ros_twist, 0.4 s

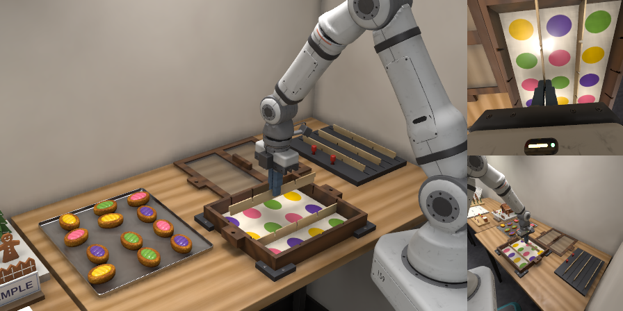R 286 -389 84, 0 0 -100, -37 93 0, 2. Base. Camera 764 860 869, -25 -85 -46, -96 28 1

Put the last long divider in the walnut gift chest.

twist: {linear: {x: 0.001, y: 0.000, z: -0.013}, angular: {x: 0.00, y: 0.00, z: 0.00}}
gripper: {position: 0.000}
cmd_vel: {linear: {x: 0.000, y: 0.000}, angular: {z: 0.000}}
